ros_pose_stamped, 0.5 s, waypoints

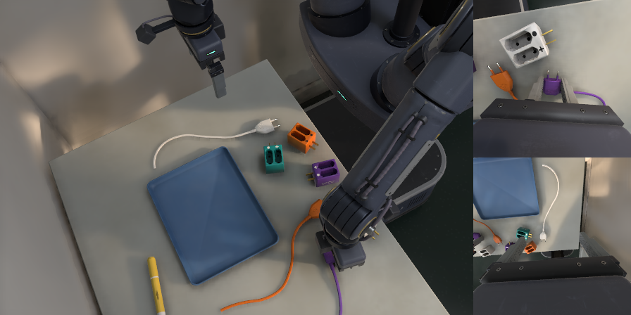R 487 21 225, 0 0 -100, 0 -100 0, 110. L 414 401 13, -1 0 -100, 21 98 0, 34. Camera 636 601 955, -13 -46 -88, -89 45 -10
right_pose: {position: {x: 0.4873, y: 0.0208, z: 0.2246}, orientation: {x: 1.000, y: 0.000, z: -0.001, w: 0.001}}
right_gripper: {position: 0.1100}
left_pose: {position: {x: 0.4141, y: 0.4014, z: 0.0129}, orientation: {x: -0.106, y: -0.994, z: 0.001, w: 0.004}}
left_gripper: {position: 0.0341}

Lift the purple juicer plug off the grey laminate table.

right_pose: {position: {x: 0.4860, y: 0.0310, z: 0.2249}, orientation: {x: 0.997, y: 0.015, z: -0.044, w: -0.060}}
right_gripper: {position: 0.0700}
left_pose: {position: {x: 0.4134, y: 0.3993, z: 0.0521}, orientation: {x: -0.113, y: -0.994, z: 0.000, w: -0.001}}
left_gripper: {position: 0.0242}
